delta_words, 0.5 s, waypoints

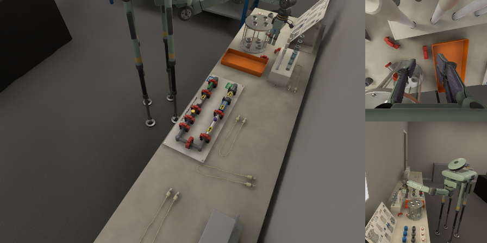R 582 901 1306, -1 100 0, -62 -1 -78, 48. Base. Camera 1080, 0 81 59, 100 1 0

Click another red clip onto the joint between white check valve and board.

R right 77 down 5 away 71 cw 22 tipright 1 B500500500
